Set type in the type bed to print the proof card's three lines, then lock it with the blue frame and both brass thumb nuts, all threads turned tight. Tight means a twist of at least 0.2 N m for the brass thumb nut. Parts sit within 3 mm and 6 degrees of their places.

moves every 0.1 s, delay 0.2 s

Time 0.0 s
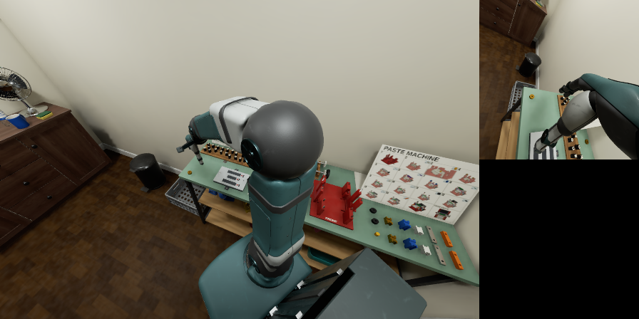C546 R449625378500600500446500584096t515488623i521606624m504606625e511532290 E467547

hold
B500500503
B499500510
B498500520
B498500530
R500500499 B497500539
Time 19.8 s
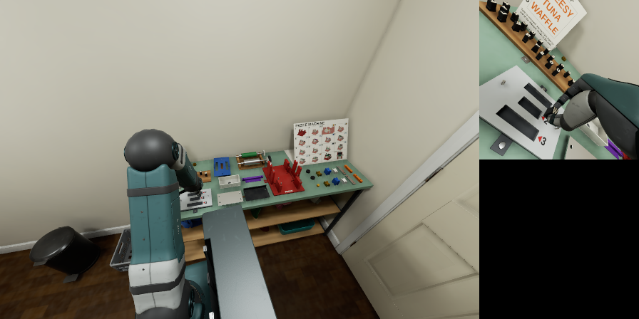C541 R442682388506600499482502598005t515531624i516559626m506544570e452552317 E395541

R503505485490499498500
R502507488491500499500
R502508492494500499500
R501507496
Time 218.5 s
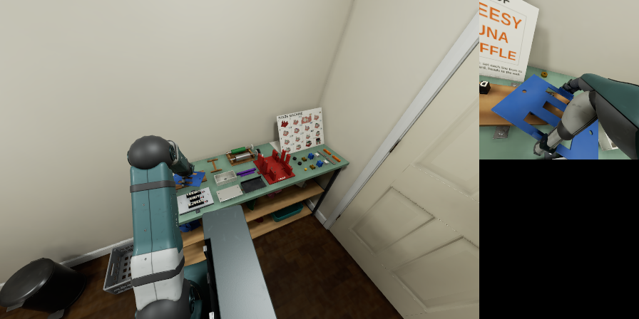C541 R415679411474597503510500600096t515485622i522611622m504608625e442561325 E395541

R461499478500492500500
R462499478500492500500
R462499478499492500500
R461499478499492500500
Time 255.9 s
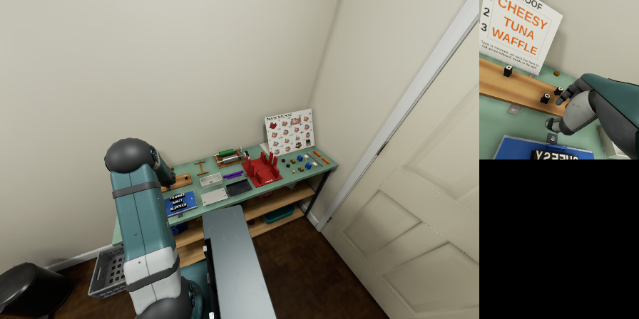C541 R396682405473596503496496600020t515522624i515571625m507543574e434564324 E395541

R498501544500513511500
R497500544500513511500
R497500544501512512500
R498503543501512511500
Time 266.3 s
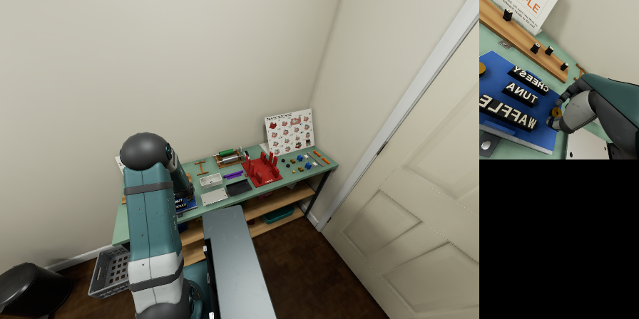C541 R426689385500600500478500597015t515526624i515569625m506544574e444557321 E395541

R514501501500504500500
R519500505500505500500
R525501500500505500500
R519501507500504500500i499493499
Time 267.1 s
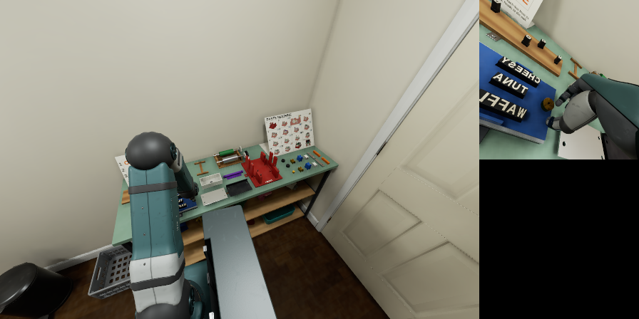C541 R433689389500600500484500599015t515526624i515567625m506544574e447558323 E395541

R477500500500495500500t505502500
R483500494500496500500t508506500
R496500479t507510499
R508500478500501501500
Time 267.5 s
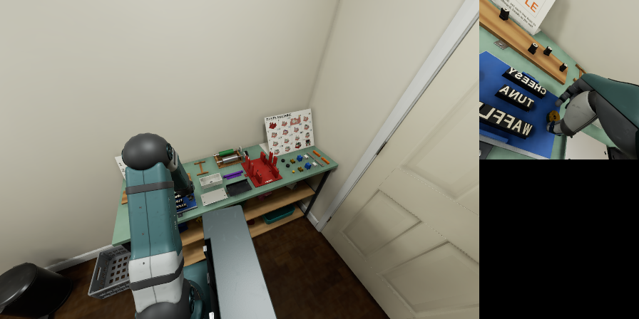C541 R425689389500600500478500597022t513519625i515568625m506544574e444558322 E395541

R516499494500504500500t500501500
R520501503500505500500t498499500
R524501500500505500500
R518500506499504500500i500494499
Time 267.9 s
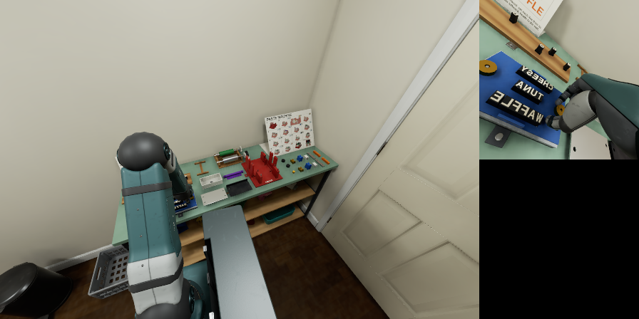C541 R429689384500600501480499598016t517527624i516572626m506544574e447556320 E395541

R505500522i500492499
R492501523500499500500i500497500
R485501506500496500500i499500500
R481499496501495500500i500501500
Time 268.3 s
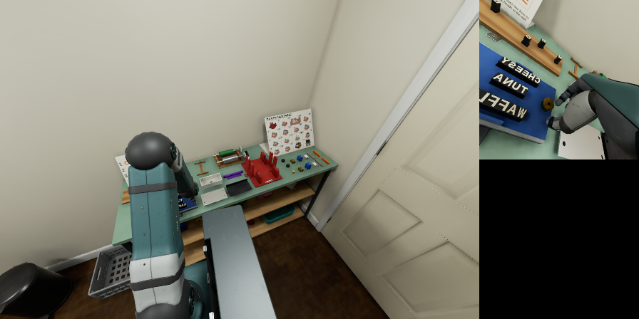C541 R433689389500600500485500599014t515526624i515567625m506544574e447558323 E395541

R477499499501495500500t505502500
R483500494t507506500
R496500479500499500500t507510499
R508500477500501500500
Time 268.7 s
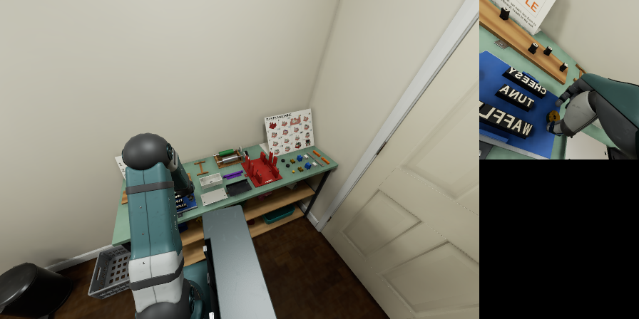C541 R425689389500600500478500597022t513519625i515568625m506544574e444558322 E395541

R515499494500503500500t500501500
R520501503500505500500
R525501500500506500500t498499500
R521500496t499499500i499494499
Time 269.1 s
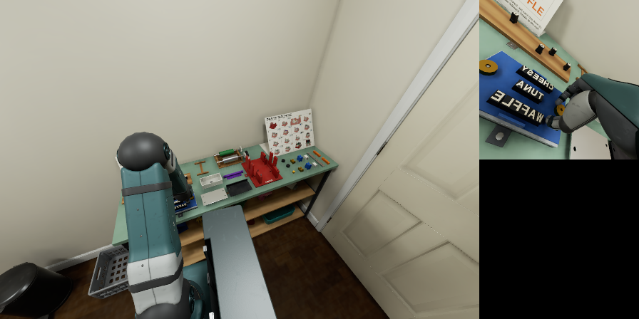C541 R429689384500600500480500598016t517526624i516572626m506544574e447556320 E395541

Ri500492499
R502501500i500497500
hold
Ri500501500
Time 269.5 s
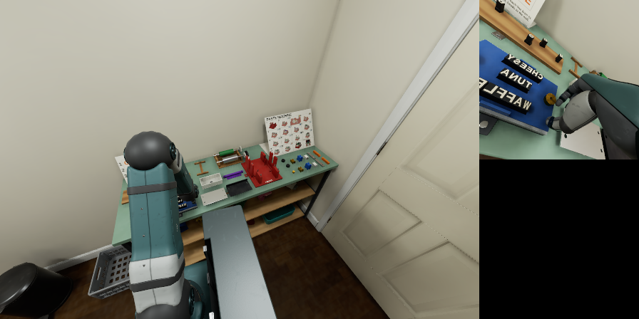C541 R435689383500600501484499599015t516525624i515567625m506544574e448556320 E395541

hold
R499500504
R497500518
R493500526
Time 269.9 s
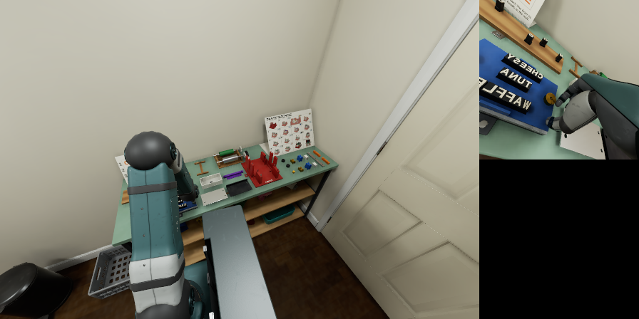C541 R435690383500600500484500599015t515525624i515568625m506544574e448556321 E395541

R487500514500498500500
R481499499500496500500
R478499497500495500500
R479500498500496500500t507504500
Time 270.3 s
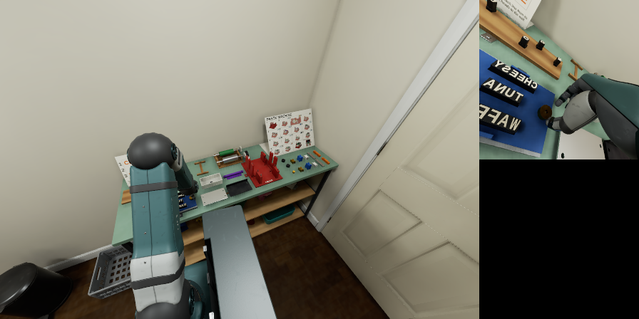C541 R431690389500600500482500598017t511523624i515568625m506544574e446558322 E395541

R489500487t507508500
R502500475t505510499
R512500484500502500500t501503500
R518500501500504500500t499500500
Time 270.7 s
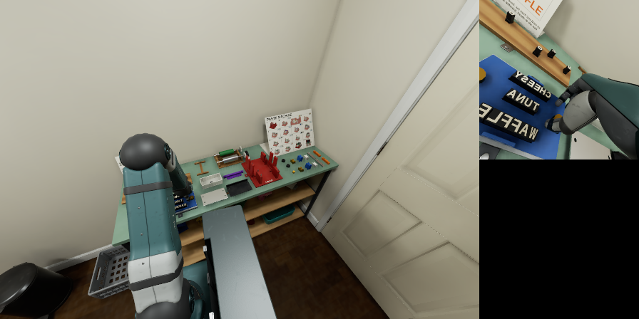C541 R425690385500600500478500597016t516525625i515568625m506544574e444557320 E395541

R522501503500505500500
R524501501500505500500i499495499
R513500513t499499500i500493499
R498500526
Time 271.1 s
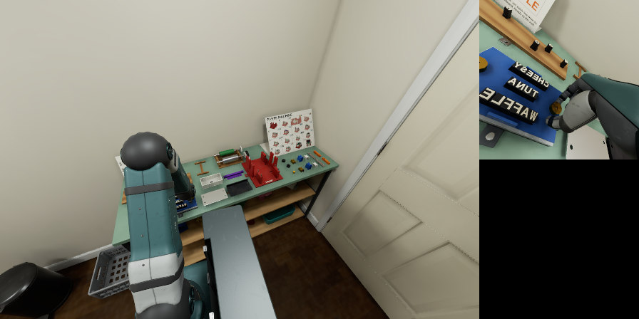C541 R432690383500600500483500599017t516526624i515574626m506544574e448556320 E395541

R487501516500498500500i500499500
R482500499500496500500
R479499496500495500500i500501500
R479500498500496500500t508504500
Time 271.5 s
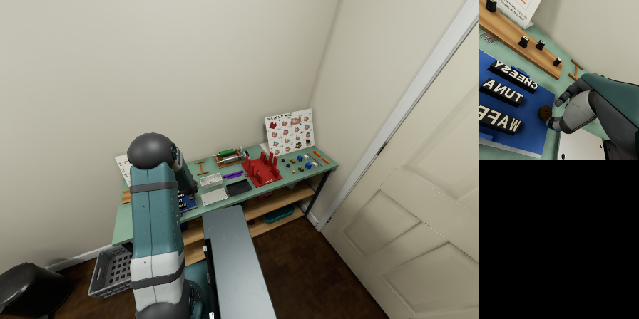C541 R430690390500600500482500598017t510523624i515568625m506544574e446558322 E395541

R489500487500497500500t509508499
R502500475t506510499
R512499484500502500500t501503499
R518500501500505500500t498500500
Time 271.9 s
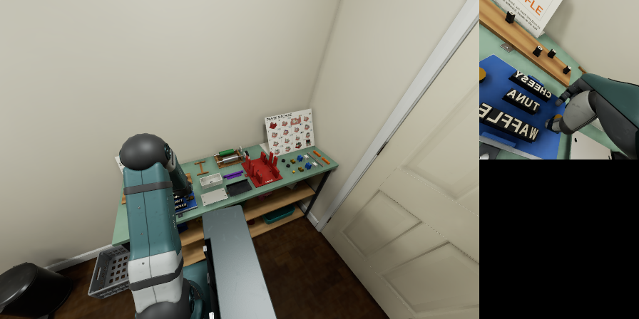C541 R425690385500600500477500597016t517525624i515568625m506544574e444557320 E395541

R522501503500506500500i499498500
R523500501500505500500
R512500514500503500500t499499500i499493499
R499501526i500494499
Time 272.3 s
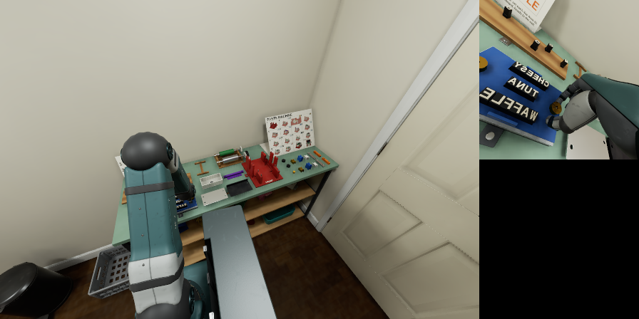C541 R432690383500600500483500599017t516526624i515574626m506544574e448556320 E395541

R488501515500498500500i500499500
R482500499500496500500
R478499496500495500500
R479500498500495500500t508504500
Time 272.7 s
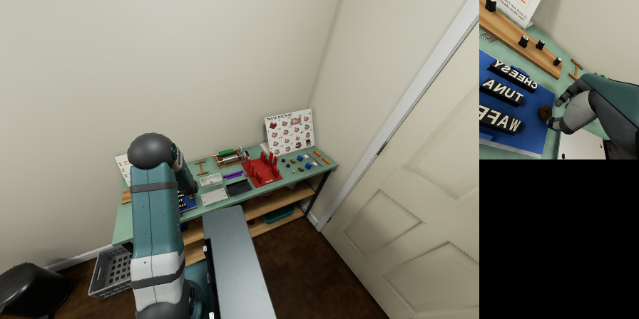C541 R431690389500600500483500598017t510524624i515568625m506544574e446558322 E395541

R489500487t509508500
R503500475t506509500
R513500484500502500500t501503500
R518500501500504500500t498500500
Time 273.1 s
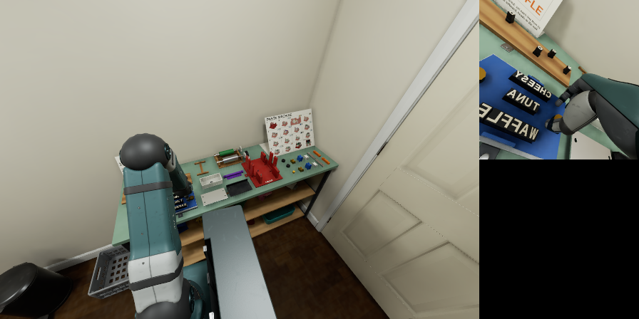C541 R425690385500600500477500597016t517525624i515568625m506544574e444557320 E395541

R522501503500505500500
R523501501500505500500i499495499
R512500513t499499500i500493499
R499500526i500494499
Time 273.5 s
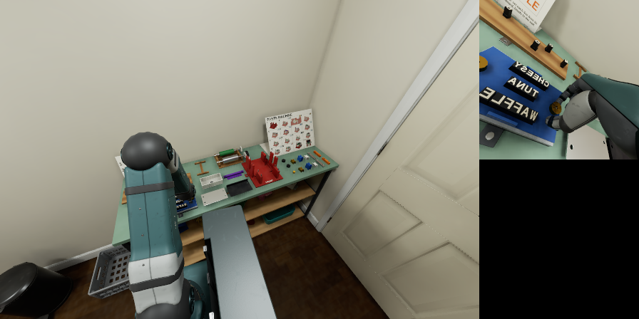C541 R432690383500600501483499599017t516526624i515573626m506544574e448557321 E395541

R488501516499498500500i500499500
R482500499500496500500
R478500496501495500500i500501500
R478500498500496500500t507503500
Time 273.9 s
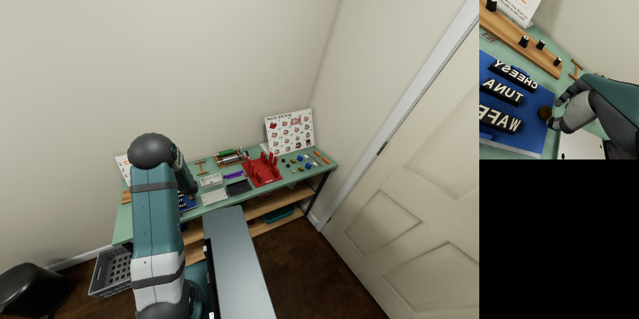C541 R431690390500600500482501598017t510524624i515567625m506544574e446558322 E395541

R489500487500498500500t509508499
R503500476t507510499
R513500484500502500500t504506499
R517500500500504500500t499501500
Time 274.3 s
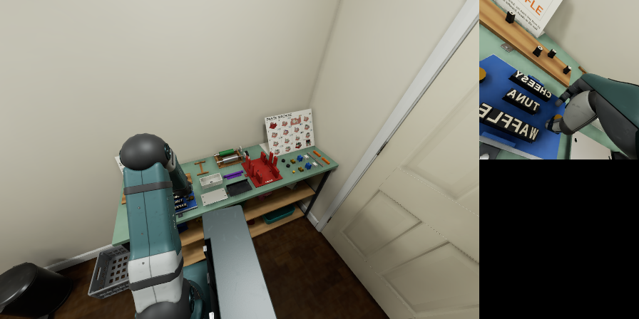C541 R425690385500600500477500597016t516525624i515568625m506544574e444557320 E395541

R522501502500505500500t497498501
R524501497500505500500i499495499
R516500496t498498500i500493499
R506500498499502500500i500493499
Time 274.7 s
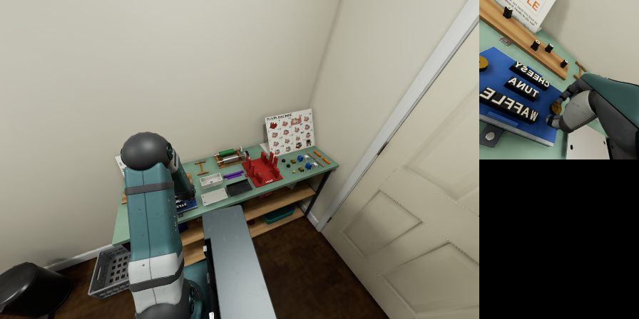C541 R432690383500600501483499598017t516526624i515574626m506544574e448556320 E395541

Ri500499500
R501500500500500500500
hold
R499500504
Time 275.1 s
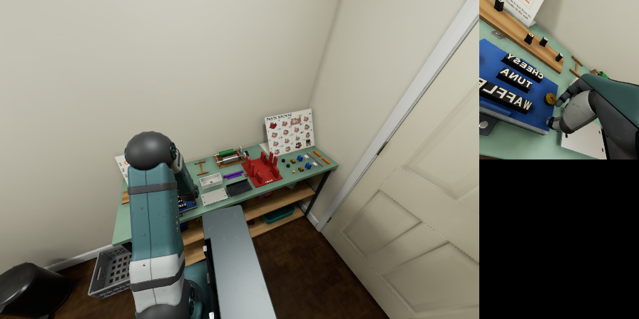C541 R435690383500600500485500599015t515525624i515567625m506544574e448556321 E395541

R496500518
R493500527500499500500
R487500515500497500500
R482500499500496500500
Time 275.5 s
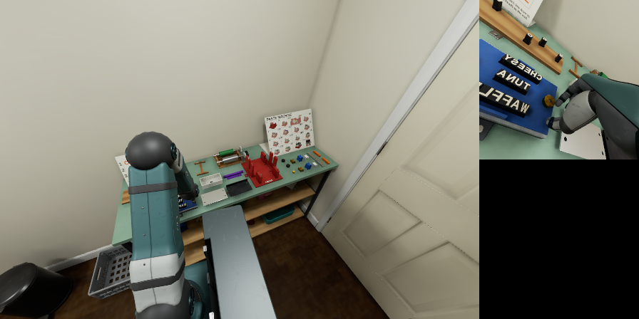C541 R434690388500600500485500599015t515525624i515568625m506544574e448558323 E395541

R478499496500495500500
R478500498501496500500t507503500
R488500487501498501500t509508500
R502500475t506510499
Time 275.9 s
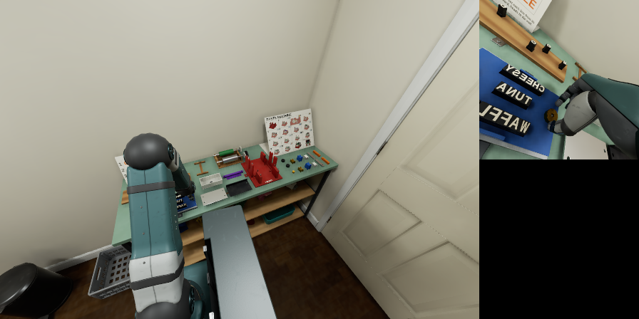C541 R426690389500600499478501598023t510518625i515568625m506544574e444559323 E395541

R513500484500502500500t502505499i501496499
R518500501500504500500t499500500i500501500
R522501503499505500500i499499500
R524500501499505500500
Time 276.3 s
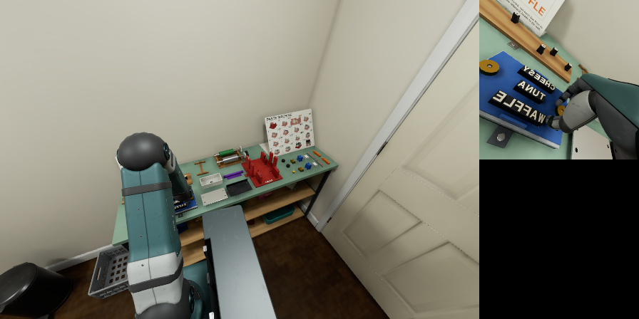C541 R428690383500600501479499598014t517528624i516570626m506544574e446557321 E395541

R513500513500503500500t499499500i499493499
R499501526t499499500i500494499
R488501516500498500500i500498500
R482500499500496500500i500501500
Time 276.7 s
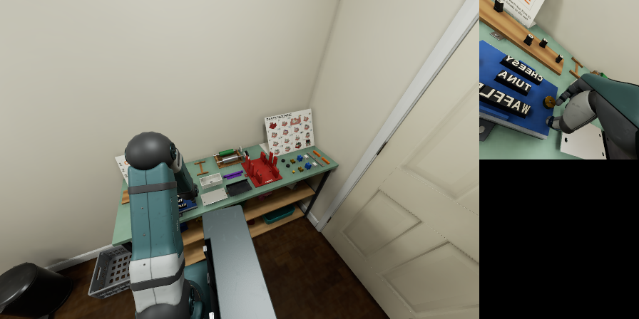C541 R434690388500600500485500599015t516526624i515568625m506544574e447558323 E395541

R478500496500495500500i500501500
R479500498500495500500t507504500
R490500487t509508500
R502500475t506510499
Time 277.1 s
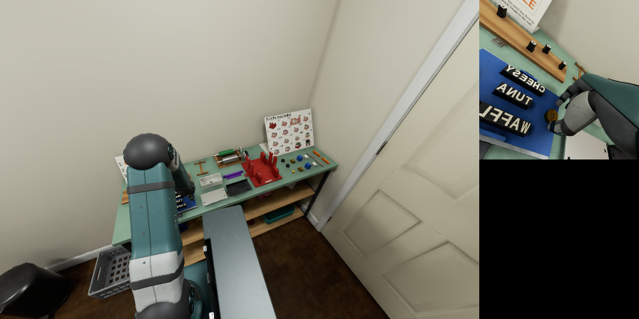C541 R426690389500600500479500598023t511518625i515568625m506544574e444559323 E395541

R512500484500502500500t504506499
R518500500500504500500t500502500
R522501503500505500500t498498500
R524500501500505500500i499495499
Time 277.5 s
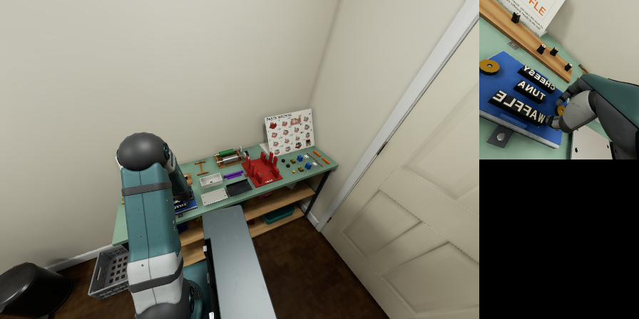C541 R428690383500600500479500598014t518528624i516572626m506544574e446557321 E395541

R513500514t498498500i500492499
R498500526
R488501515499498500500i500499500
R482500499500496500500
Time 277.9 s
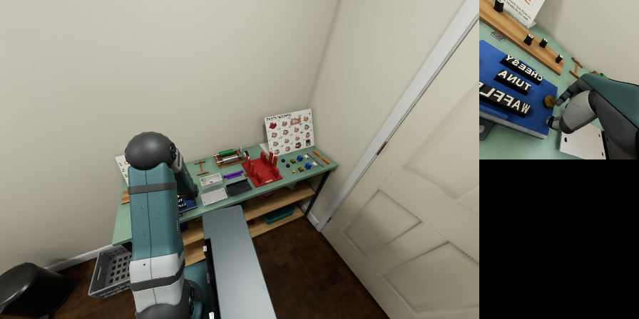C541 R434690388500600500484500599015t516526624i515568625m506544574e447558323 E395541

R478499497501495500500
R478500497500496500500t509501501
R488501485t515505501
R500501475t519510501
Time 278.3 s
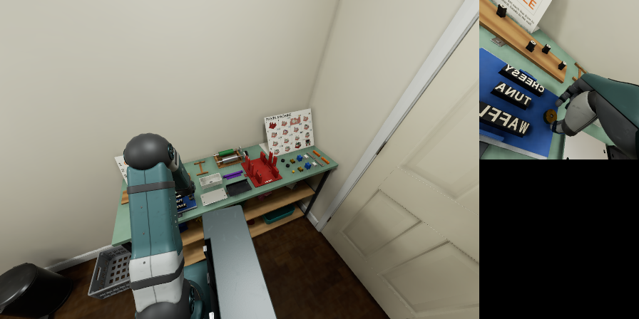C541 R426690389501600500478500598021t500519623i515568625m506544574e443558323 E395541

R513500485500502500500
R519500500500504500500t502501500
R522501502500506500500t498499500
R525501501500506500500
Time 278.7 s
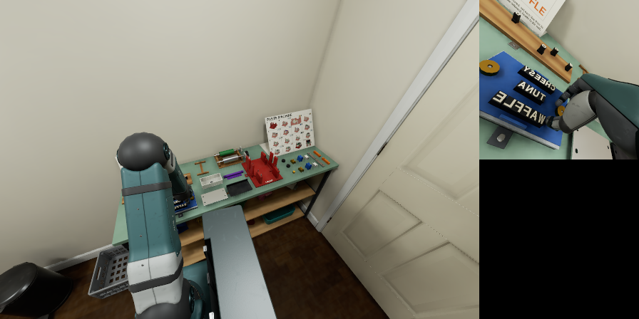C541 R428690383500600500479500598015t518527624i516571626m506544574e445557321 E395541

R514500514i499493499
R499500526i500494499
R488501515500498500500t499500500i500499500
R482500499500496500500
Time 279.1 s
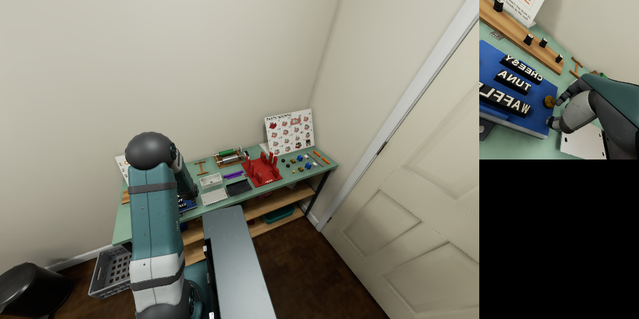C541 R434690388500600500485500599015t516526624i515568625m506544574e447558323 E395541

R478500496500495500500
R478500498500495500500t508503500
R488500486t514506501
R501500475t513511500
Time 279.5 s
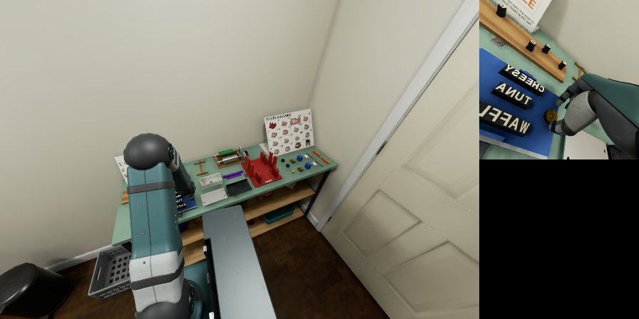C541 R426690389500600500479500598023t502518624i515568625m506544574e443559323 E395541

R513500484500502500500t505505499
R519500500500504500500t502502500
R522501503500506500500t498499500
R525501498500506500500t497498500
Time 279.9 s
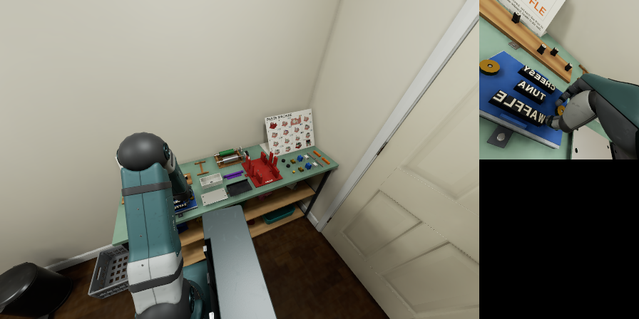C541 R428690383500600501479500598015t519527624i516571626m506544574e445557321 E395541

R517500496i499493499
R506500498t498499500i500493499
Ri500498500
hold
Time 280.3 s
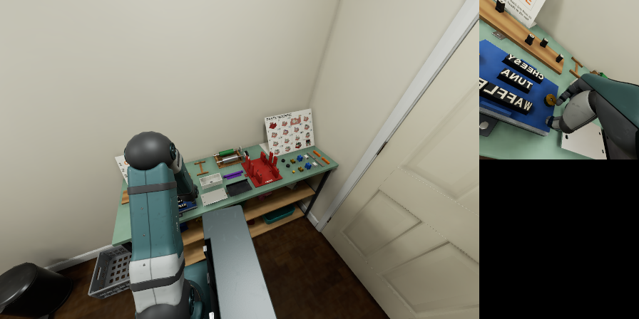C541 R435690383500600501484499599015t516525624i515569625m506544574e448556321 E395541

Ri500501500
Rt500499500i500502500
R499495500500499500500t500496500i500505500
R498487501500498499500i500504500
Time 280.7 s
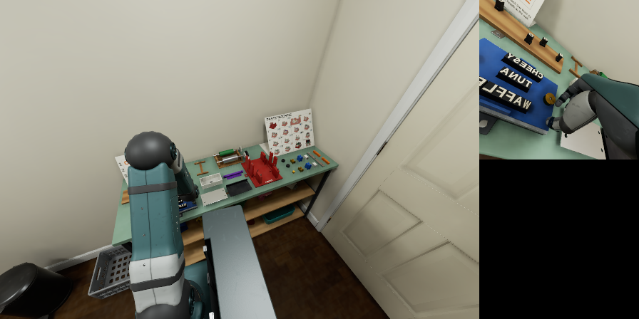C541 R435690383500600500485500599015t515525624i515568625m506544574e448556321 E395541

R496486502501494496500
R493492503502488493500
R491497503503486491500
R491498504504485491500
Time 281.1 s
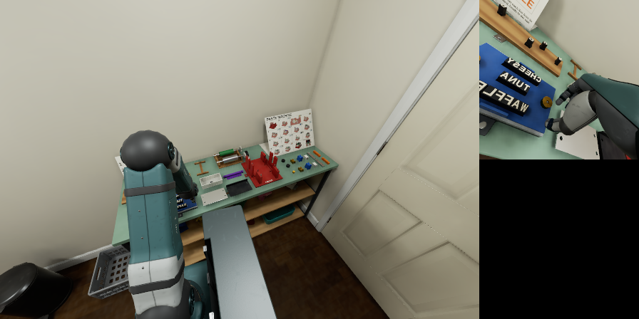C541 R434685384504600502478499597021t515521624i515572625m506544574e448554318 E395541

R491498503504486491500
R491498503503487492500
R492499503503489493500
R495499502502492495500
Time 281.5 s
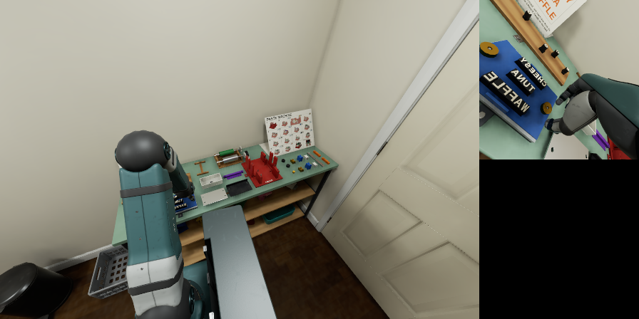C541 R431685385517598509457499590021t515521624i515572625m506544574e446554317 E395541

R497499501501495497500
R498500500
hold
hold
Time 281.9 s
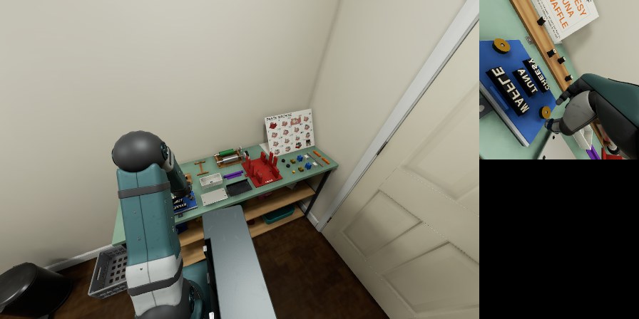C541 R429684386522597514447500585021t515521624i515572625m506544574e445554317 E395541

hold
Rt500499500i500503500
Rt500491502i500511502
Rt500479501i500523501
Rt500474500i500525499
Rt500475497i500522496
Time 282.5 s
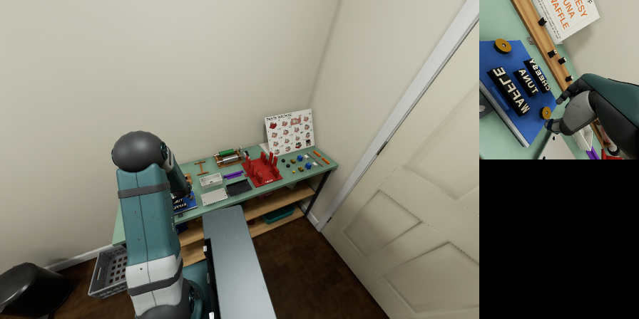C541 R429684386522597514447500585030t515516625i515579627m506544574e445554317 E395541

hold
hold
hold
hold
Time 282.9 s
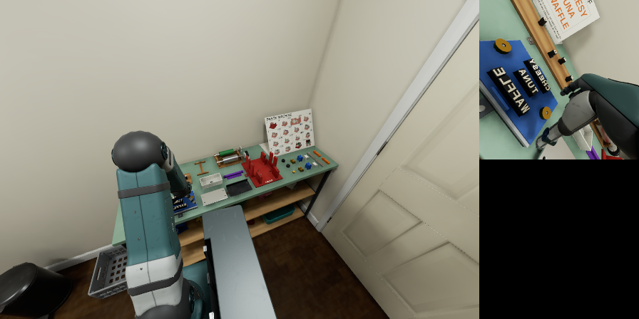C541 R429684386522597514447500585069t515489623i515605624m506544574e445554317 E395541

Rt500513501i500484501
Rt500516501i500481497
Rt500514499i500483494
Rt500510493i501486483
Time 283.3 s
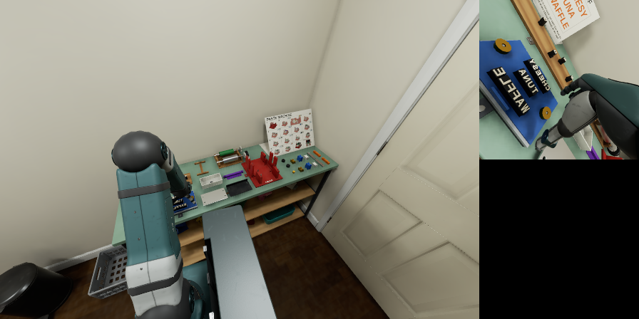C541 R429684386522597514447500585054t515498624i515592624m506544574e445554317 E395541

Rt501511486i501489486
Rt501510485i501490491
Rt501511488i501497498
Rt500505494i500497500
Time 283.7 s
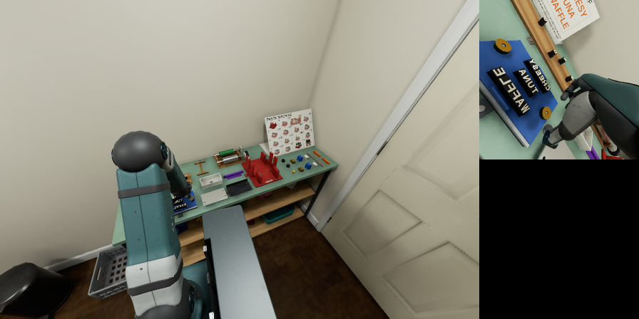C541 R429684386522597514447500585031t516513612i516576608m506544574e445554317 E395541

hold
hold
Rt500504499i500497499m500500499
Rt500501500i500499500m500499500
Rt500503500i500496499m500500499
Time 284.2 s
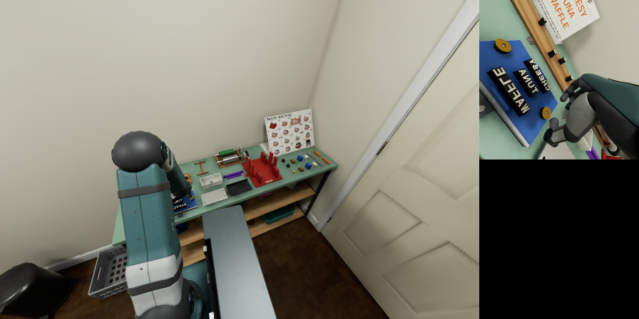C541 R429684386522597514447500585025t516518607i517573608m506544574e445554317 E395541

Rt500499500i500501500m500500501
Rt501501500
hold
Rt500501500
R501503500
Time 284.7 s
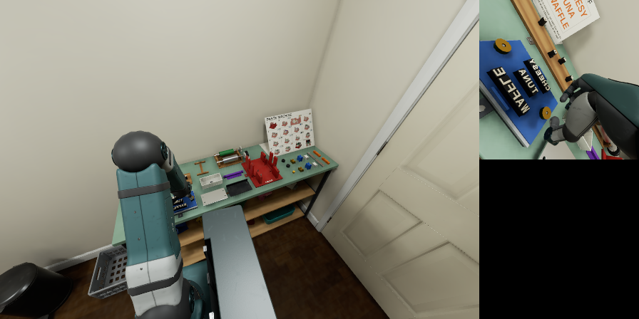C541 R429684386522597514447500585021t517521606i517572607m506544575e445554317 E395541

R503510501
R504516502500501500500
R503518502
R501517501
R500514500
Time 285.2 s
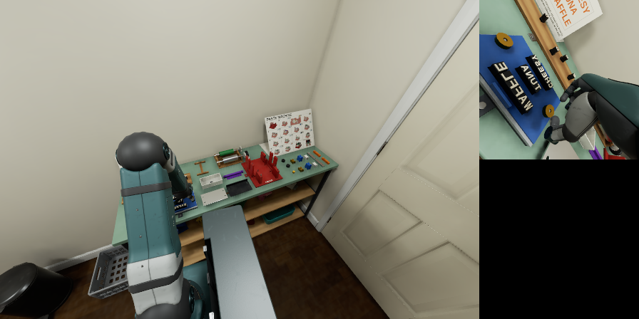C541 R430689387522597513448500585021t516521606i517572607m506544575e444558322 E395541

R500510500
hold
hold
Rt500503500i500497501
